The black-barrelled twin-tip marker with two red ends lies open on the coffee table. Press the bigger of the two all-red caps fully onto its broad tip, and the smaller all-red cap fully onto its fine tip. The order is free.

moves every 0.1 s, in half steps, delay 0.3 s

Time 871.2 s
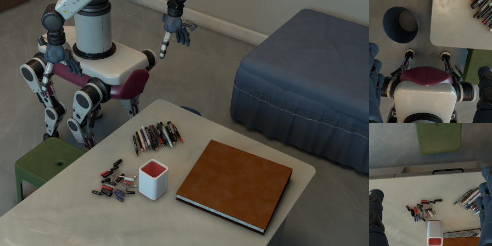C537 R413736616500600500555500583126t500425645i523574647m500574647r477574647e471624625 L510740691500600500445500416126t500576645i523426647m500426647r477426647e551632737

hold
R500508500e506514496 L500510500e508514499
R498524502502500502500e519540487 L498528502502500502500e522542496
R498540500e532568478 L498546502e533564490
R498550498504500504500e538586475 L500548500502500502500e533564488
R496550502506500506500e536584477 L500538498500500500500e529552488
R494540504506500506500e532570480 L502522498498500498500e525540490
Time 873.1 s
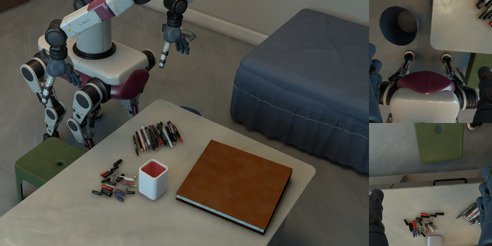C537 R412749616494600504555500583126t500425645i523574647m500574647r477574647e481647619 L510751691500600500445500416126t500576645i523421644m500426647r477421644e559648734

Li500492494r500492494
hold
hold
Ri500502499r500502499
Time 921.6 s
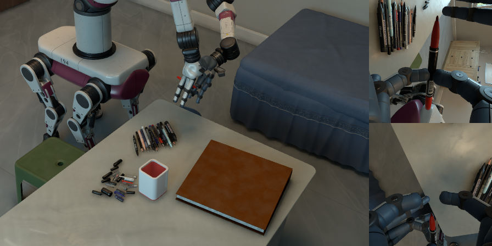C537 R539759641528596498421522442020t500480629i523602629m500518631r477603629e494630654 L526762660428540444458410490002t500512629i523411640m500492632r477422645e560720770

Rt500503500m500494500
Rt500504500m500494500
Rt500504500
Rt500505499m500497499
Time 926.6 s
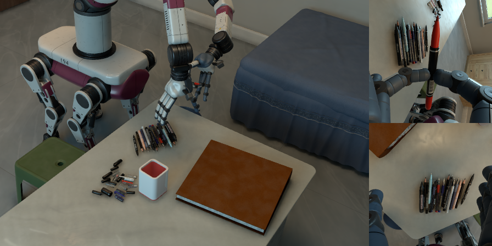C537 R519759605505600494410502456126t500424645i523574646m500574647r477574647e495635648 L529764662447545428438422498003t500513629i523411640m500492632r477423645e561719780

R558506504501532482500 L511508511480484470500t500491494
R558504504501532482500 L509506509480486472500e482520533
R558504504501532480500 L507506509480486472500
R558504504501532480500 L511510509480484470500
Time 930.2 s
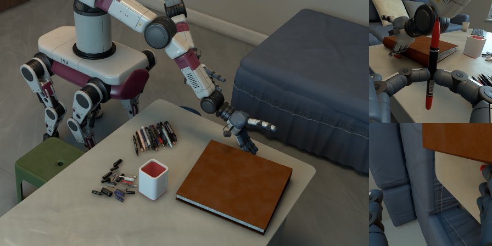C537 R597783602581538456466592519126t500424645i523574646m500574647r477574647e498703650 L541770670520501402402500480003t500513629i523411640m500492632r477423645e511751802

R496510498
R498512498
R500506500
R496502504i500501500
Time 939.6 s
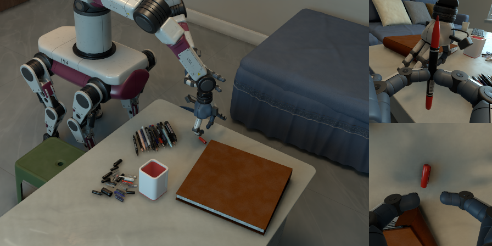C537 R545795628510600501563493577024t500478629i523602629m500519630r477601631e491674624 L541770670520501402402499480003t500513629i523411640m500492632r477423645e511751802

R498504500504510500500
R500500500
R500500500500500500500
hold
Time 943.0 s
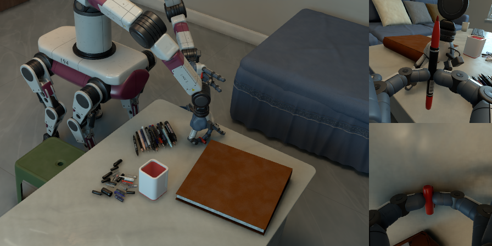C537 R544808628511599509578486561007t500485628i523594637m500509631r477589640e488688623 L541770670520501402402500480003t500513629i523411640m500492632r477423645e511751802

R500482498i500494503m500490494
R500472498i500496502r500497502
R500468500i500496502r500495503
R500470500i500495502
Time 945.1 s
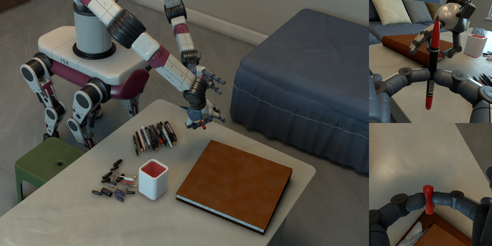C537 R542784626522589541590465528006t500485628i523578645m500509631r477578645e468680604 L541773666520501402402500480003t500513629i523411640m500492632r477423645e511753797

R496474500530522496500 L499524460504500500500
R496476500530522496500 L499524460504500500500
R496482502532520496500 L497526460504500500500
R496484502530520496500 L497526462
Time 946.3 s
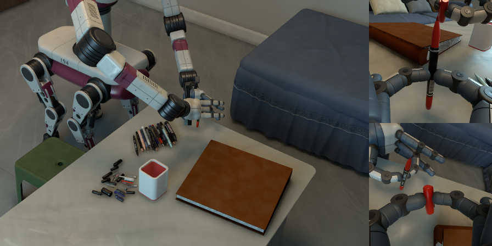C537 R540769626553550569585463462006t500485628i523578645m500509631r477578645e447693597 L540787642519507402402500481003t500513629i523411640m500492632r477423645e511755772

R496486504530522496500 L500506478
R498484506530522496500 L500506478
R498484504530522496500 L499506480
R498484506530522496500 L499504484
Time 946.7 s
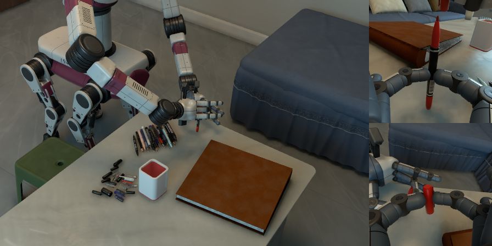C537 R540765627566531568575473440006t500485628i523578645m500509631r477578645e437700597 L539789636519507402402500481003t500513629i523411640m500492632r477423645e511754764

R498490506530522496500 L499502490
R497496508530522496500 L498502494e504498494
R501506508530520496500 Le504498496
R503512510528520496500
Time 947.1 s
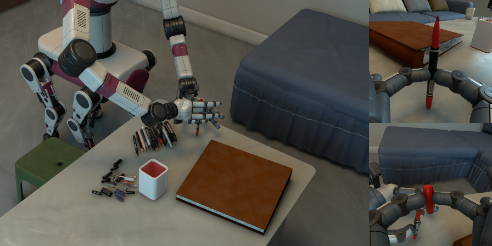C537 R539761628577515562563486424006t500485628i523578645m500509631r477578645e430706598 L539790632519508402402500481003t500513629i523411640m500492632r477423645e511753760

R503514508524518496500
R501514508516512497500 L500500500
R500508502508506499500
R500502502
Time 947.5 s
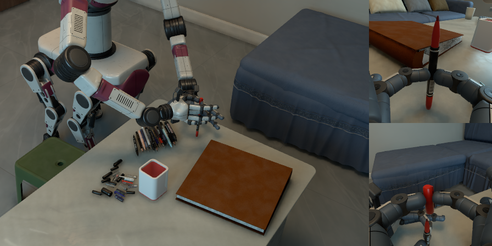C537 R540762629586501551551502414006t500485628i523578645m500509631r477578645e427714602 L539790632519508402402500481003t500513629i523411640m500492632r477423645e511753760

hold
hold
hold
R500510500502500498500 L500502500
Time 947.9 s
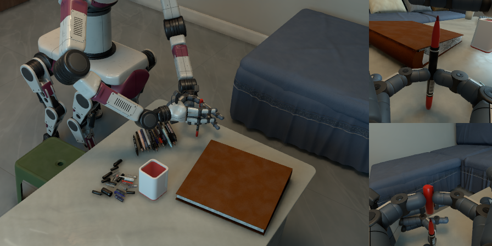C537 R540764630588498548548506412006t500485629i523578645m500509631r477578645e426716603 L539790632519508402402500481003t500513629i523411640m500492632r477423645e511753760

R500518500504500498500 L500504500
R502522502 L500506500
R500518502 L500506500
R500520502
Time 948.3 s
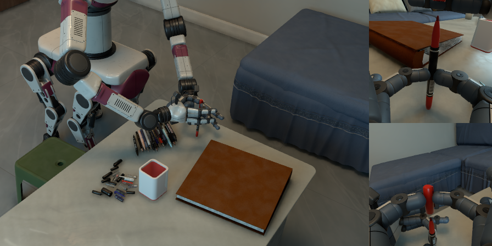C537 R540765630588497548548507412006t500485629i523578645m500509631r477578645e427716603 L539790632519508402402500481003t500513629i523411640m500492632r477423645e511753759

R500520502
R500522500
R500522500
R500522502
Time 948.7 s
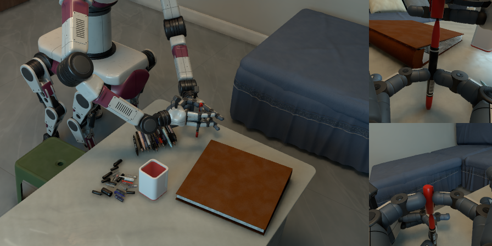C537 R540769630588496548548508413006t500485629i523578645m500509631r477578645e429719605 L539791632519507402402500481003t500513629i523411640m500492632r477423645e511753759

R500520502
R500516502
R500512500t500503499m500491494
Rt500501500m500497498
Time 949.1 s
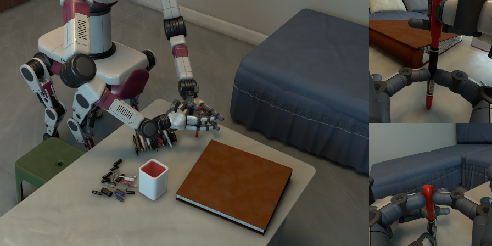C537 R540774631588496548548508413006t500485629i523578645m500509631r477578645e431721607 L539791632519508402402500481003t500513629i523411640m500492632r477423645e511753759

Rt500499500m500501500
Rt500498500m500502500
Rt500496500m500503500
Rt500495500m500505500
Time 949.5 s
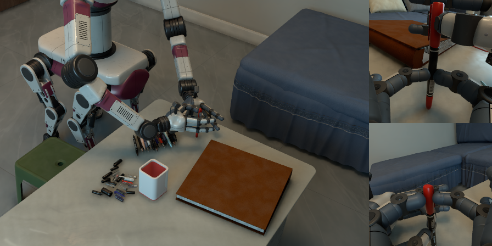C537 R540775631588496548548508413007t500485629i523578645m500510631r477578645e432723608 L539791632519508402402500481003t500513629i523411640m500492632r477423645e511753759

Rt500491501i500512494m500511500r500512494
Rt500495500i500514492m500509499r500517491
Ri500514492r500516490
Ri500513491r500511492
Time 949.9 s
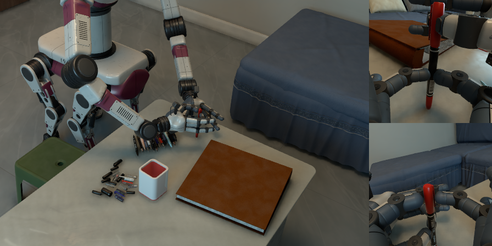C537 R540776631588496548548508413018t500480629i523581644m500516631r477581644e432723608 L539791632519508402402500481003t500513629i523411640m500492632r477423645e511753759

Ri500510492r500504497
Rr500504496
Ri500504496r500504497
Ri500503498r500504497
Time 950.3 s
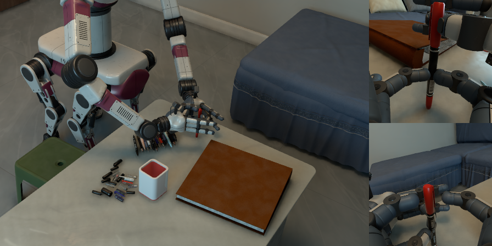C537 R540776631588496548548508413027t500477629i523597634m500521631r477595636e432723608 L539791632519508402402500481003t500513629i523411640m500492632r477423645e511753759

hold
Ri500504496r500504496
Rr500503497
hold
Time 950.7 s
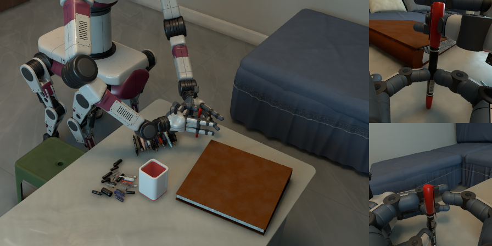C537 R540776631588496548548508413027t500477629i523599632m500522631r477599633e432723608 L539791632519508402402500481003t500513629i523411640m500492632r477423645e511753759

R500494500
R500484500r500501499
R502474500498500502500
R502468498
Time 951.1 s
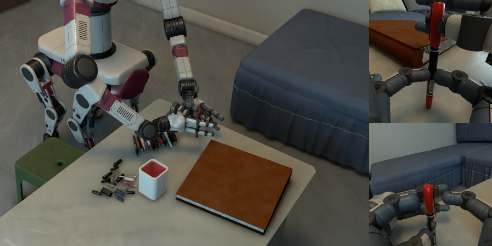C537 R540776631588496548548508413027t500477629i523602629m500522631r477602630e432723608 L539791632519508402402500481003t500513629i523411640m500492632r477423645e511753759

R502470500498500502500
R502478504
R502488504
R502494502
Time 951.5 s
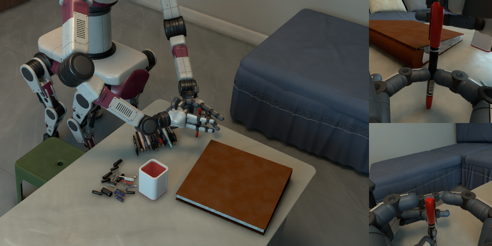C537 R540770631588498548548507412027t500477629i523602629m500522631r477602629e429720605 L539791632519507402402500481003t500513629i523411640m500492632r477423645e511753759

hold
Rt500504500m500496500
Rt500505500m500495500
Rm500495500
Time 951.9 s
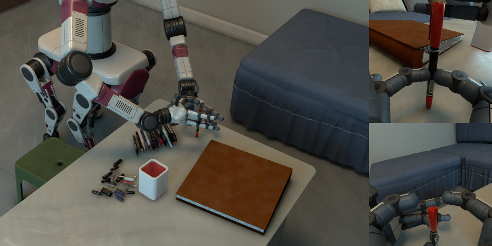C537 R541768631588498548548507412027t500477629i523602629m500522631r477602629e428718604 L539791632519507402402500481003t500513629i523411640m500492632r477423645e511753759

Rt500503500m500495500
Rt500503500m500495500
Rt500503500m500495500
Rt500503500m500495500
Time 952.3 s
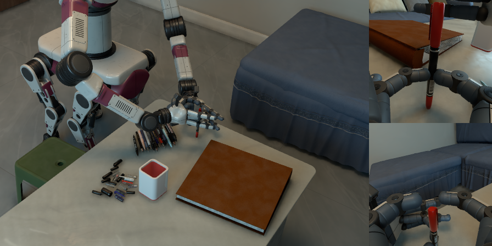C537 R541768631588498548548507412019t500481629i523602629m500517630r477602629e428718604 L539791632519508402402500481003t500513629i523411640m500492632r477423645e511753759

Rt500504500m500495500
Rt500504500m500495500
Rt500504500m500495500
Rt500505500m500495500
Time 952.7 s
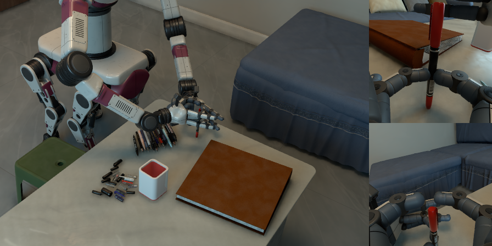C537 R541768631588498548548507412010t500484629i523602629m500511631r477602629e428718604 L539791632519508402402500481003t500513629i523411640m500492632r477423645e511753759

Rt500505500
Rt500505499
Rt500505499
Rt500501498i500499501m500497498r500499501
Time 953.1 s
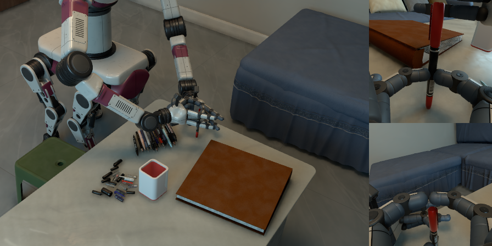C537 R541768631588498548548507412000t500488630i523602629m500505631r477602629e428718604 L539791632519508402402500481003t500513629i523411640m500492632r477423645e511753759

Rt500502498i500496503m500496497r500496504
Ri500495504r500495504
Ri500495504m500496498r500494505
R500502500r500495504
R500506500i500496503r500494504
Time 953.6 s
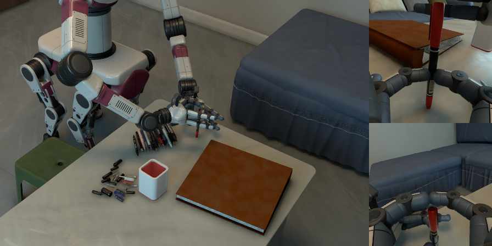C537 R541768631588498548548507412000t500491629i523601630m500505631r477602630e428718604 L539791632519508402402500481003t500513629i523411640m500492632r477423645e511753759

R500508500i500496503r500496503
R500510500i500496503r500497502
R500510500t500501499i500497503r500498501
R500508500i500497502
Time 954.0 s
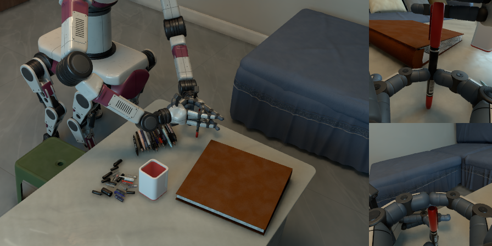C537 R541768631588498548548507412000t500491629i523596634m500505630r477595636e428718604 L539791632519508402402500481003t500513629i523411640m500492632r477423645e511753759

R500508500m500497499
R500510500t500506496m500490494
R500512500t500511493i500498502m500482488r500498502
R500514500t500515490i500495503m500477482r500495503
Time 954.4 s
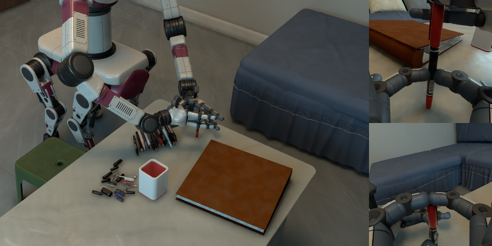C537 R541770631588498548548507412000t500490629i523592637m500504630r477591638e429719605 L539791632519508402402500481003t500513629i523411640m500492632r477423645e511753759

Rt500516488i500493504m500476480r500493504
Ri500494503r500493504
R498512500t500516489i500494503r500493504
Ri500494503r500494503
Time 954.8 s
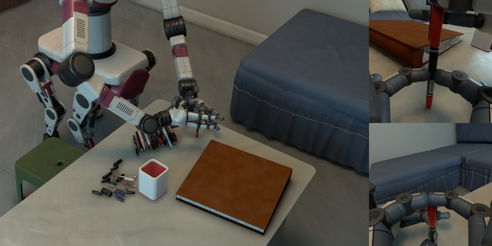C537 R541770631588498548548507412000t500491628i523589639m500502630r477589639e430720605 L539791632519508402402500481003t500513629i523411640m500492632r477423645e511753759

hold
Ri500497502r500497501
Ri500498501
R498514500
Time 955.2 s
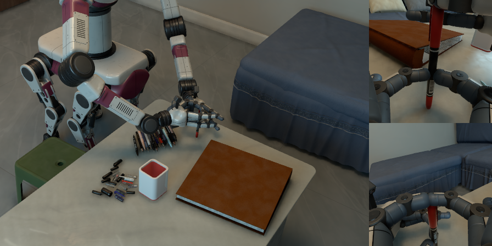C537 R541770632588498548548507412000t500491628i523581643m500502629r477581644e430720605 L539791632519508402402500481003t500513629i523411640m500492632r477423645e511753759

R498516500
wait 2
R498514498t500513492m500481485
R498508498t500511494m500484489
R498504498t500509495m500486491
R498498500t500508495m500488492
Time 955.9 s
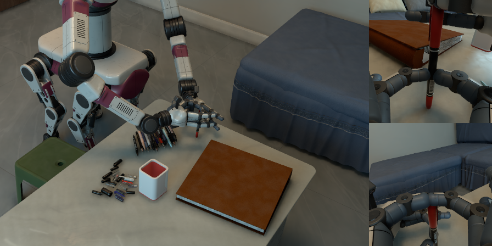C537 R541770632588498548548507412000t500491628i523578645m500502629r477578645e430720606 L539791632519508402402500481003t500513629i523411640m500492632r477423645e511753759

R500494500t500507496m500489493
R500492498m500490493
Rt500502498i500506497m500496496r500507497
Rt500493501i500514492m500509499r500514492
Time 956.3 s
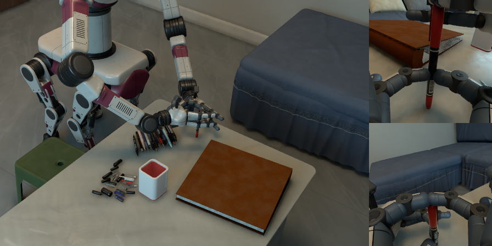C537 R541770631588499548548507412000t500491629i523578645m500503630r477578645e429719605 L539791632519508402402500481003t500513629i523411640m500492632r477423645e511753759

R500500500t500487501i500522486m500517500r500520487
Rt500487502i500518488m500516501
Rt500491500i500512491r500510493
Rt500496500r500505496
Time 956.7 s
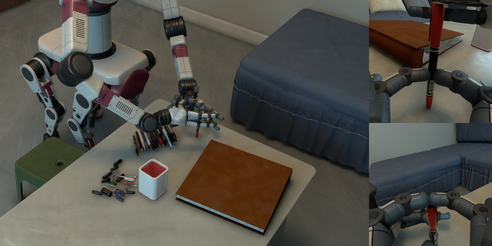C537 R541769631588498548548507412001t500488629i523587640m500507629r477587640e429719604 L539791632519508402402500481003t500513629i523411640m500492632r477423645e511753759

Rt500498499r500504497
hold
hold
hold
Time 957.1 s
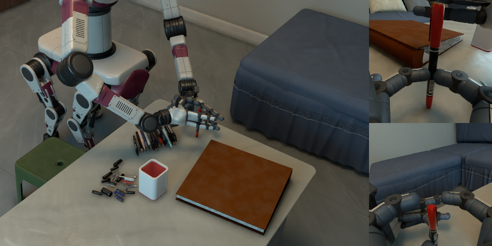C537 R541769631588498548548507412025t500478629i523602629m500521631r477600631e429718604 L539791632519508402402500481003t500513629i523411640m500492632r477423645e511753759

R498508498
R496514494
R496522496
R496528498
R498528502
R500522502 Lt500492494m500511494
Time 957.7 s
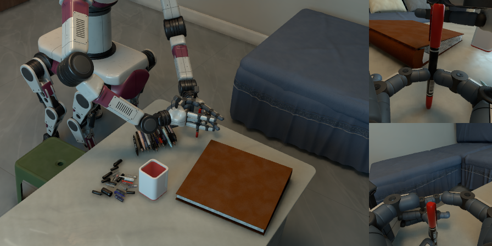C537 R540770631588498548548507412026t500477629i523602629m500521631r477602629e429719605 L539791632519508402402500481003t500513629i523411640m500492632r477423645e511753759

R500512500
hold
R500502500
Rt500505500m500496500
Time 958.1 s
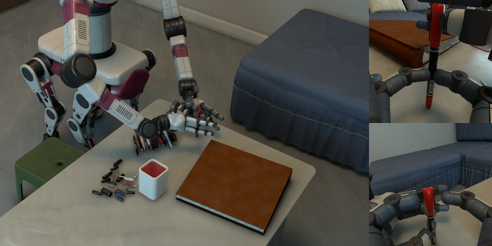C537 R540775631588498548548507412026t500477629i523603629m500521631r477602629e431722607 L539791632519508402402500481003t500513629i523411640m500492632r477423645e511753759

Rt500506500m500495500
Rm500495500
Rt500504500m500495500
Rm500495500
Rt500503500m500495500
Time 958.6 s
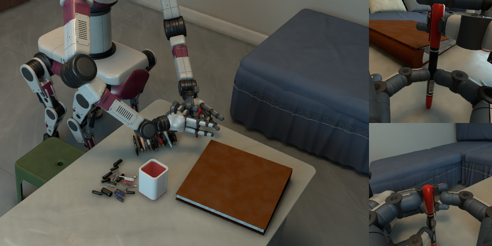C537 R540776631588498548548507412020t500480629i523603629m500518631r477602629e431722607 L539791632519508402402500481003t500513629i523411640m500492632r477423645e511753759

Rt500503500m500495500
Rt500504500m500495500
Rt500499500m500499500
Rt500501498i500499501m500497497r500499501
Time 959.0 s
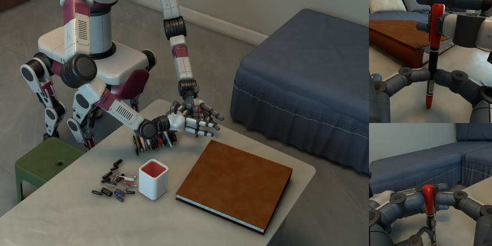C537 R540776631588498548548507412011t500484629i523603629m500512631r477602629e431722607 L539791632519508402402500481003t500513629i523411640m500492632r477423645e511753759

Rt500503497i500497503m500494495r500495505
Rt500505497i500494505m500492495r500494505
Ri500493506r500494505
Ri500494505m500491495r500494505
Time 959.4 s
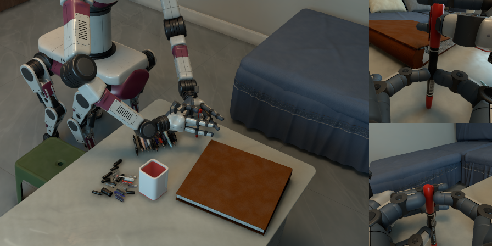C537 R540776631588498548548507412008t500485629i523602630m500510631r477602630e431722607 L539791632519508402402500481003t500513629i523411640m500492632r477423645e511753759

Ri500494505r500493505
Ri500494505r500493505
Rr500495504
Ri500497502r500495503
